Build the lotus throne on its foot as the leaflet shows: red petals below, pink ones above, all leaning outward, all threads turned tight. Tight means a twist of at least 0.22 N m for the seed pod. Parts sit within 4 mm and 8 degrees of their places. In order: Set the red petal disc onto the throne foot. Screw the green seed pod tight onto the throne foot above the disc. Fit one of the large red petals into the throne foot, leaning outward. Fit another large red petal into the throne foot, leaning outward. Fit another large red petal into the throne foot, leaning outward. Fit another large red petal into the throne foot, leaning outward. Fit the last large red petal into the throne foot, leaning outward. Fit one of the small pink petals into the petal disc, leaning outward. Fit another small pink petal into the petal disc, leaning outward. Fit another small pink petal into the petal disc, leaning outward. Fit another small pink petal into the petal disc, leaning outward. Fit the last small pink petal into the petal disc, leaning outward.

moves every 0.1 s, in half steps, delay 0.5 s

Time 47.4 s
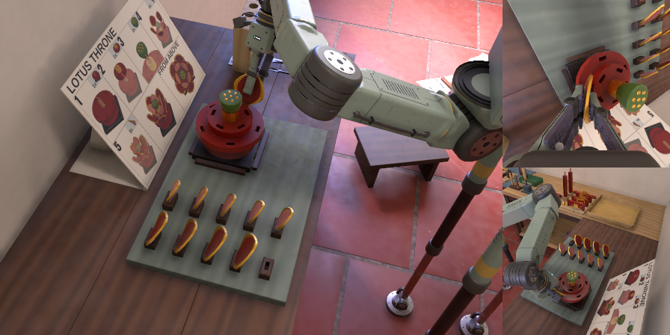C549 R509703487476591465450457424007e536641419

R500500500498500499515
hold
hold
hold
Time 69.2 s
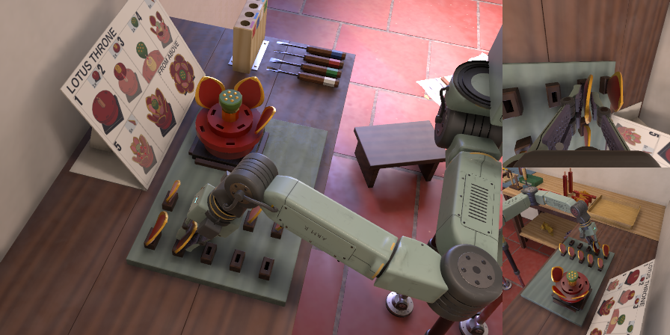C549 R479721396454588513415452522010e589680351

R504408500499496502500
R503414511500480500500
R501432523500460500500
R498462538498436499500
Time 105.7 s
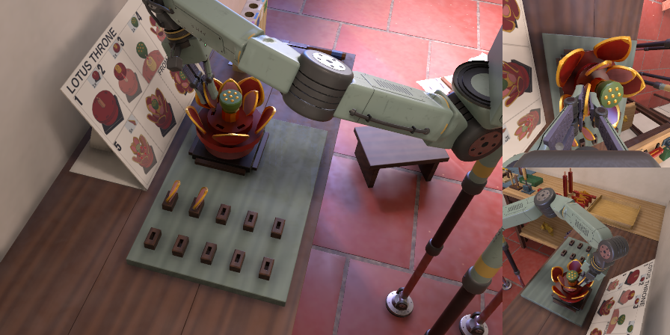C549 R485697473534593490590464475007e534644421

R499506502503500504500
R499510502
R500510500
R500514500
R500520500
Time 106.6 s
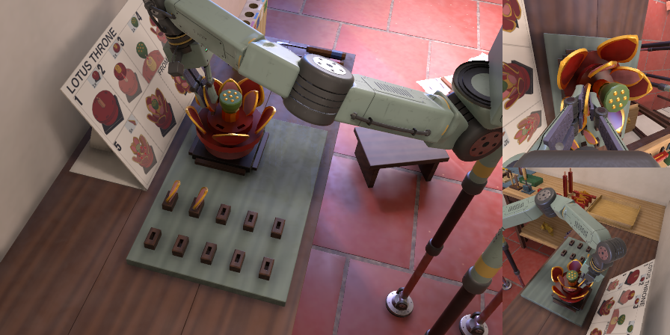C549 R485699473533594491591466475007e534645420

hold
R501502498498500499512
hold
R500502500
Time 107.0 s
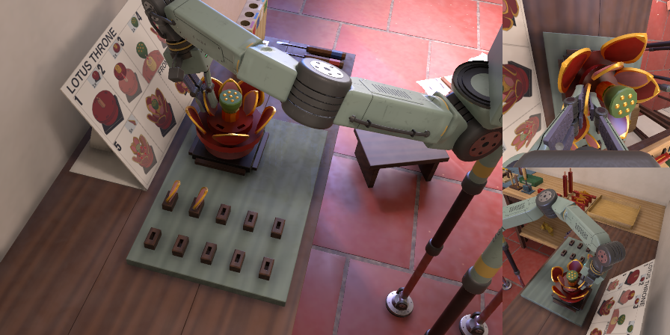C549 R485702473532594491591466475007e533646419

hold
hold
hold
hold
hold
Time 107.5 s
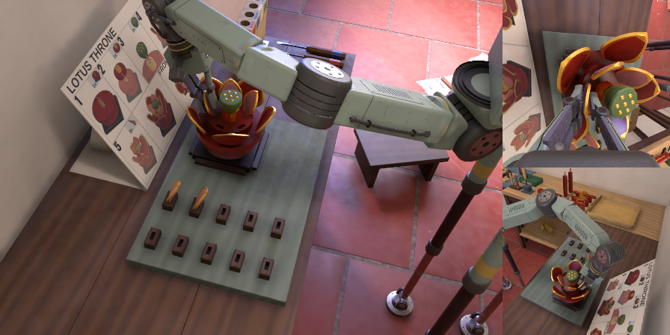C549 R485703473533594491591466475013e533646419

R495488502
R489474503
R479448505
R470430505500504500500
R474434498500516500500
R488456485500534500503
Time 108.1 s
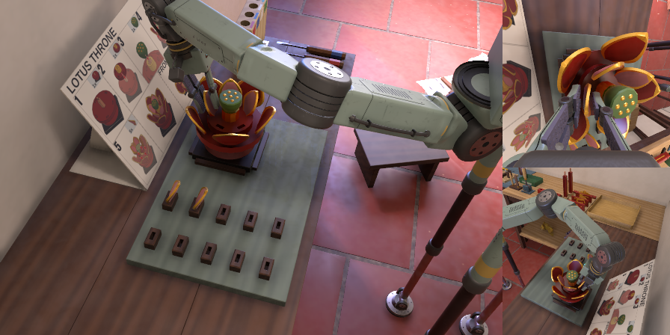C549 R485702473533594491591466475019e533646420

R501480464498558499500e511478497
R508492446498582499500
R511500436498596499500
R512502434499600497500
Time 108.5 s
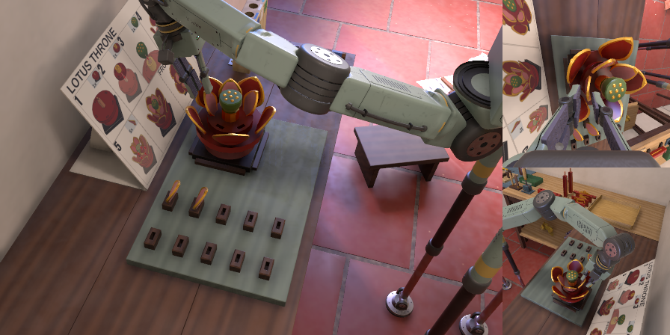C549 R480690474533594490590466473019e533644426

R512506434499602497500
R512510434498604499500
R514516435498604499500e540506399
R513520437498602499500e542524391
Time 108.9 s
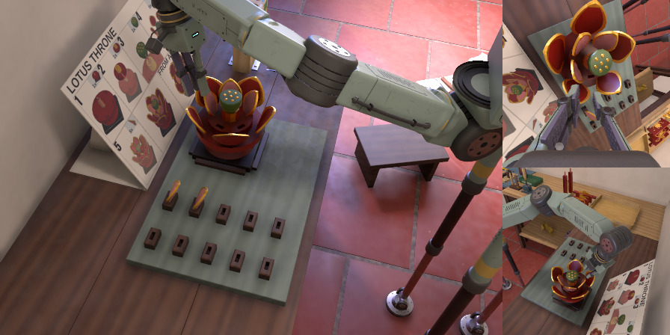C549 R481686463522594473560465428022e536639422

R511526436498602499500e554524389
R513530437498604499500e559546384
R514536439500604500500e563574382
R512540439499604502500e575582384
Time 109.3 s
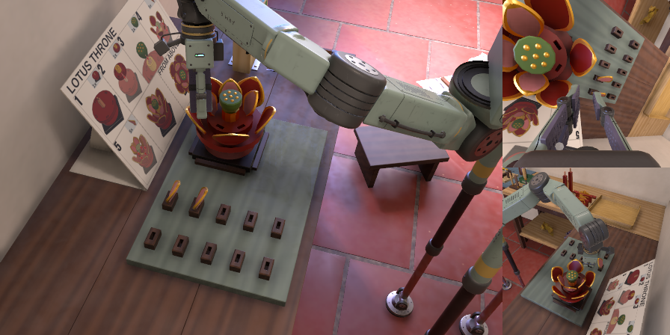C549 R484689449497593464492464407022e544636403

R515544438499604502500
R516546440499600502500
R509548448500588500500
R506546458500576500500
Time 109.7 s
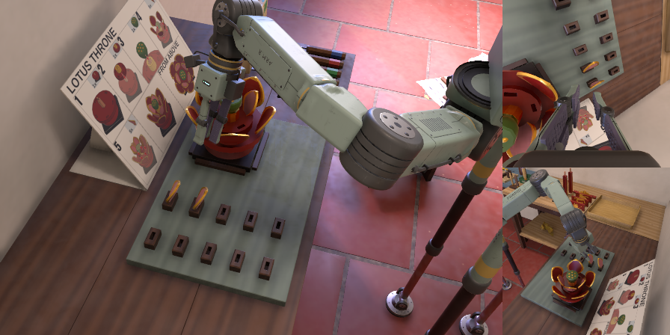C549 R486695435472593476430463439022e557646378

R503534472500550500500
R501522485499526502500
R500510496498510499500
R500504500
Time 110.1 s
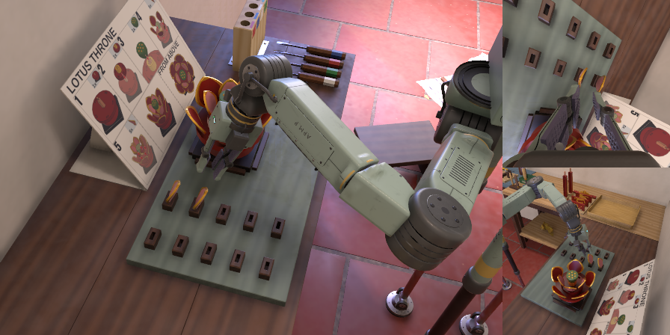C549 R489703424461592498408461494022e571659362

R500500500500500500500
R500500500
R498502499
R495510502
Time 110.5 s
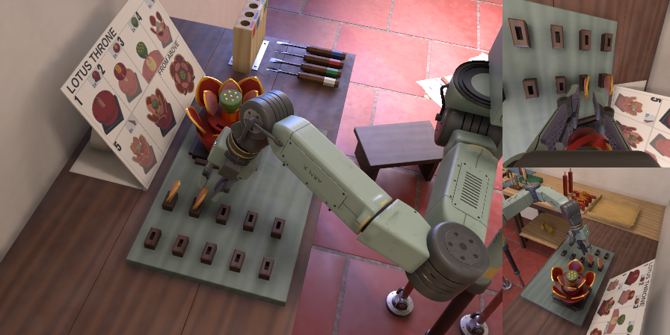C549 R489710419462592510411460524022e580671355

R492520502
R485534503
R482544504
R482544504499500502500
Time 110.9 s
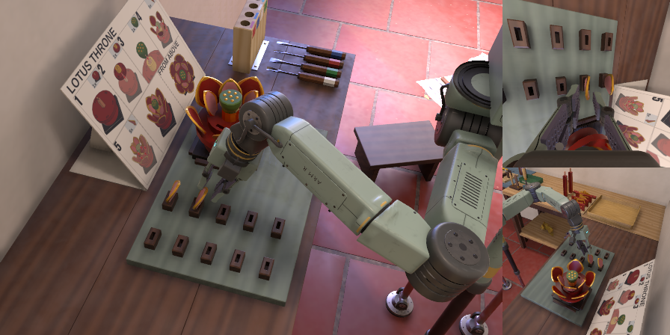C549 R489710419462592510411460524022e580671355

R485532503499500502478
R492518502
R497508501
hold
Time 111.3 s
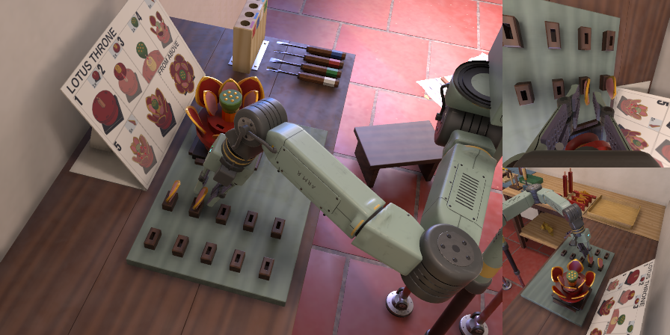C549 R486717419462592510411461524022e578674356

hold
hold
hold
R502488501
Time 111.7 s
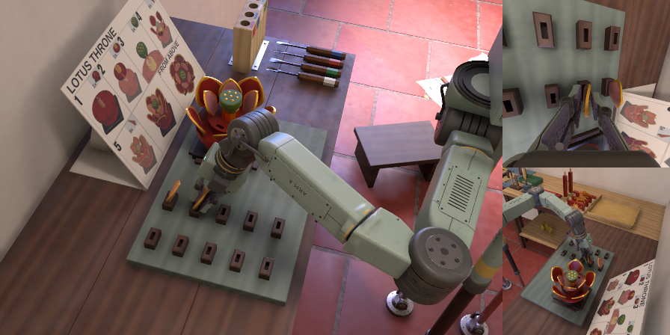C549 R484722420461592510411460524009e577676356

R503472499
R504436500
R504408500501502503500
R502402508500514500500
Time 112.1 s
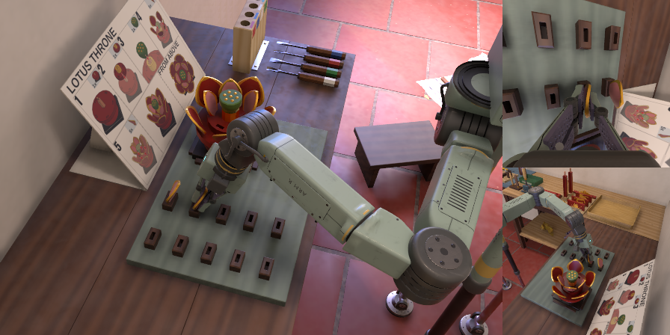C549 R484722420462592510411460524008e577676356

R498410521501530498500e482472513
R492432541499554497500e462494521
R488458557499576497500
R489474569498592499500
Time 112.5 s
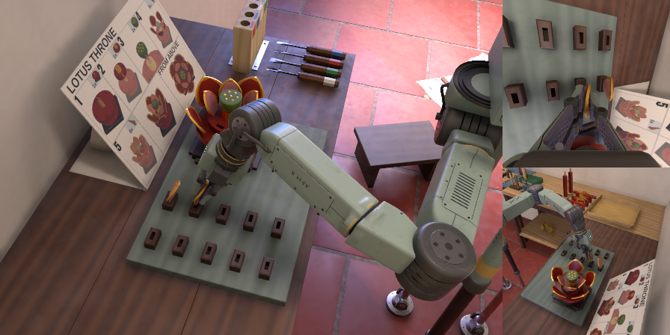C549 R485710420461591510412460525007e577670356

R493480573498600499500
R501482575498602499500
R508484574498602499500
R518492568497598501500
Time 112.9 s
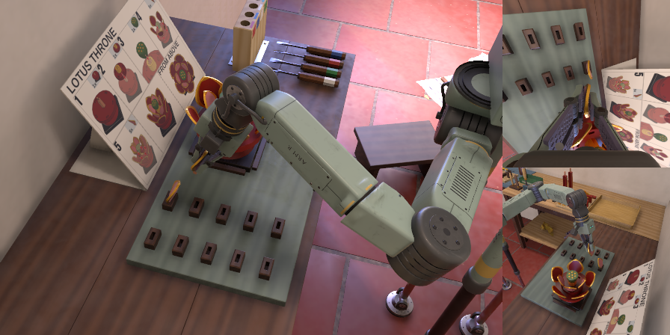C549 R484695428469592523426461556007e570667361

R525504568497598501500
R527524560497586501500
R526538550497570501500
R517534532500546500500
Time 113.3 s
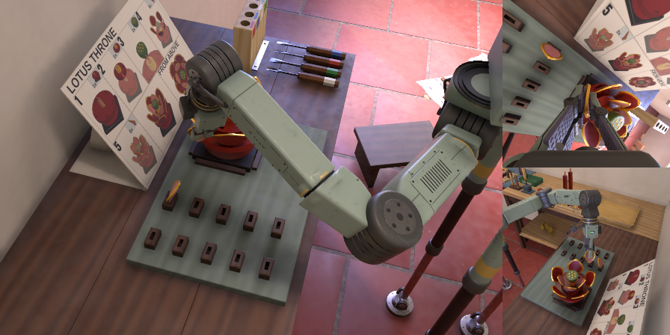C549 R484690444494593537484463591007e554669372

R509522516500524500500
hold
hold
R500500500
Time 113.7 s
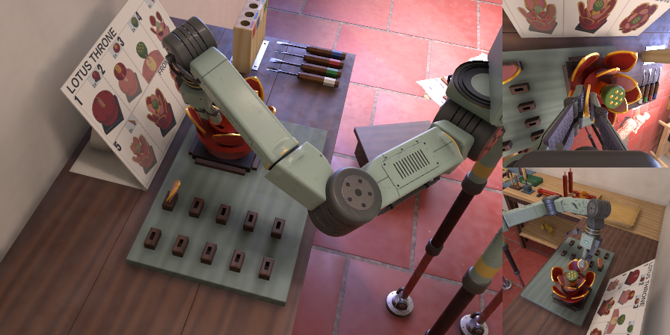C549 R489694457516593532542464583007e543672384

hold
hold
R498504499499500502500
R496506498
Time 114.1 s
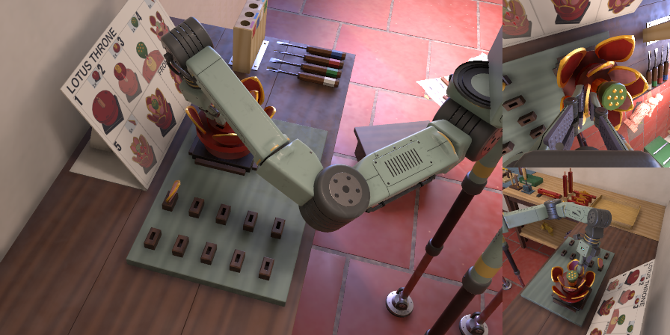C549 R491697459520593530551464578007e542674385

R496510498499502502500
R498512499
R499514502
R500520500
R500522500
R500512500
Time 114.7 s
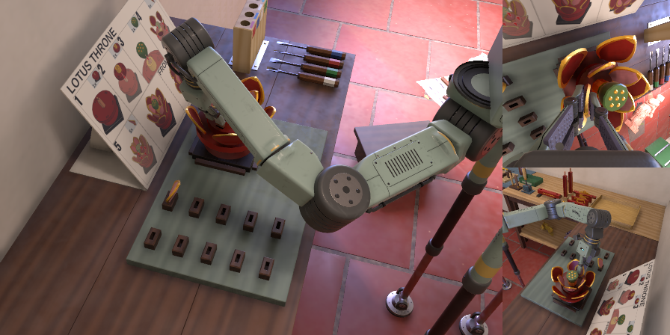C549 R490698459519594529551465578007e542674385

R500506500
hold
hold
R500504500500500500511
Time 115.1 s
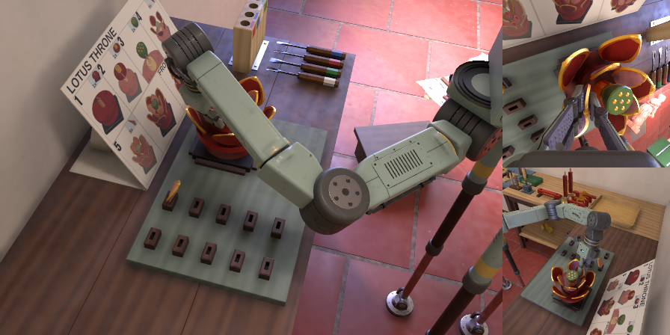C549 R490702459519594529552465578007e542676385

hold
hold
R500500500
hold
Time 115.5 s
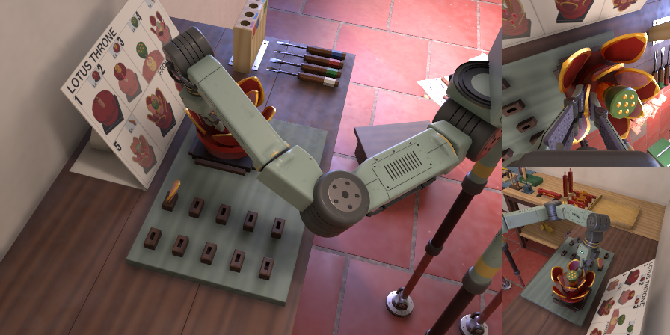C549 R490702459519594529552465578007e542677385

hold
hold
R497490496
R493474492
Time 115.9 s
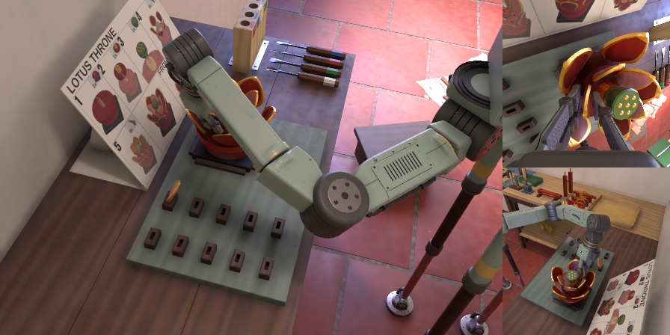C549 R490703459519594529552465578019e542677385

R489450483
R484432474500496500500e506434501
R483440468500486500500e516434491
R484466467500470500503
R484500462501444498500
R482522457503424499500
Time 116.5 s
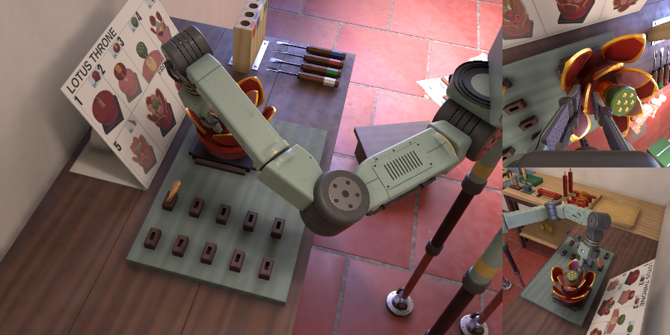C549 R489699458519594529552465578019e542674385

R481534449503410499500
R482538445504402500500
R479540441504398502500
R480536444502400501500
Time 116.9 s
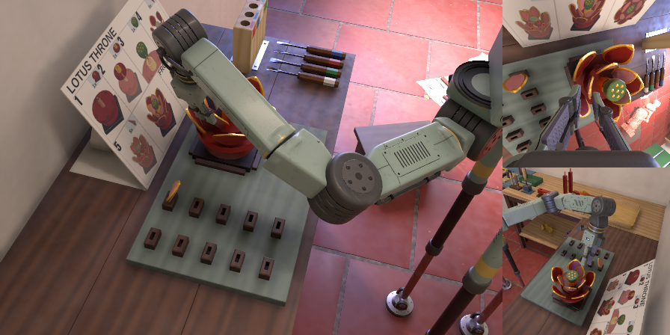C549 R486689452515594531543465584019e545665383

R482536445502400501500
R482536445504402502500
R481538449504414502500
R483536459502430501500
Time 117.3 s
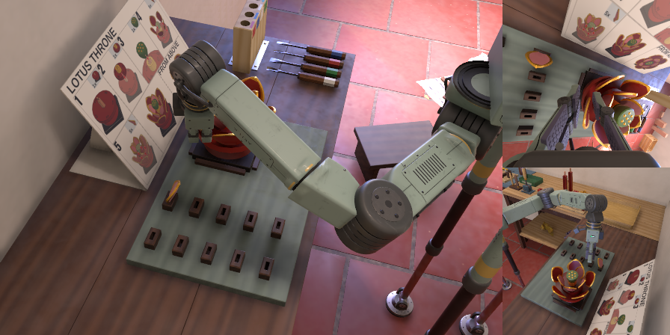C549 R481697439490593535475463589022e560668367

R488528476499454502500
R493518487499476502500
R497506496500492500500
hold
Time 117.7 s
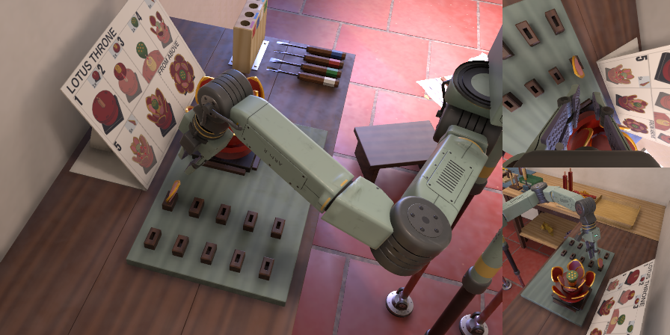C549 R477705427467592521422461549022e569665362

R499500502500500500500
hold
R500502500
R497510501
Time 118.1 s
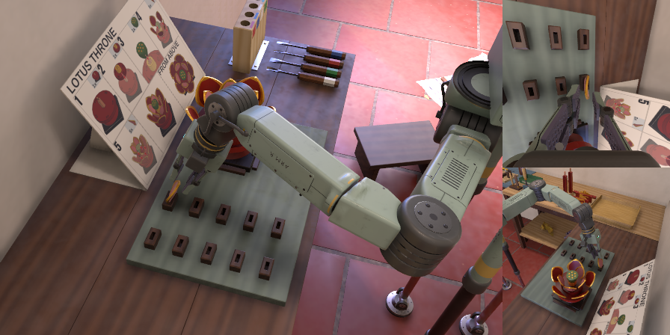C549 R475710423462592510412460524022e570663362

R492522502
R485536503
R482544504
R484542505
R486530504501498503478
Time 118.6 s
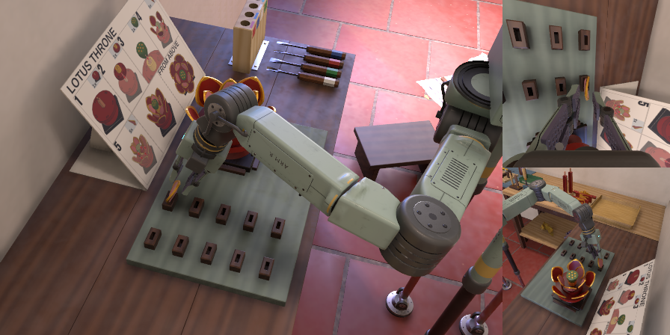C549 R475710423462592510411460524022e569664362

R492518502
R497508501500500500500
hold
hold
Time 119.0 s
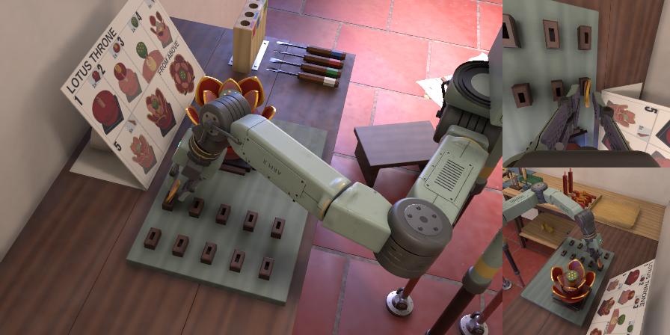C549 R471718423462592510411461524022e566668363

R501486498
R503466499
R505426498
R512398502500502500500
